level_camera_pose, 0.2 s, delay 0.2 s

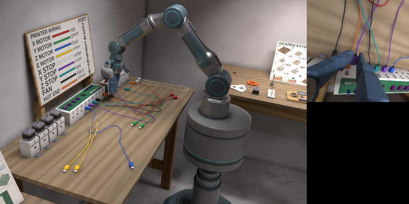R -182 780 1737, -8 98 -16, -35 -18 -92, 14. Base. Camera 1701, 3 43 90, 100 -7 0
R455695684492598484465482408014 B500500500

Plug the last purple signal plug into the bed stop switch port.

R463694708493598483466482408000
